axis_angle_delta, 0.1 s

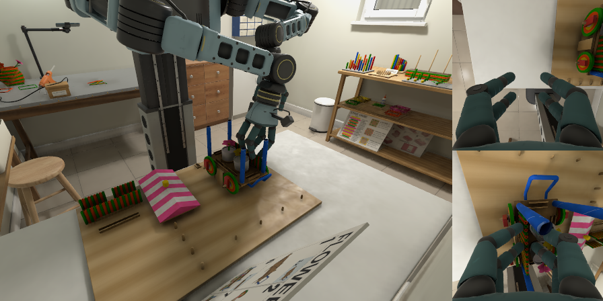R 438 18 110, -1 -28 -96, -2 -96 28, 11, tips 19 -14 131, 19 13 131, -19 13 131, -19 -14 131. L 325 200 161, 17 -1 -99, -1 -100 1, 38, tips 19 27 131, 19 -27 131, -19 -27 131, -19 27 131. Base. Camera 829 -360 429, -69 51 -51, 59 80 0

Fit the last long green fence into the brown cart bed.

right position: 0.0 0.2 1.2; rotation: -0.98 0.05 0.18 1.5; gripper: 1.4; thumb: 0.0 -0.1 0.0; index: 0.0 0.2 0.0; middle: 0.0 0.2 0.0; ring: 0.0 -0.1 0.0
left position: 0.0 0.0 0.0; thumb: 0.0 -0.1 0.0; index: 0.0 0.0 0.0; middle: 0.0 0.1 0.0; ring: 0.0 0.0 0.0
base: 0.0 0.0 0.0
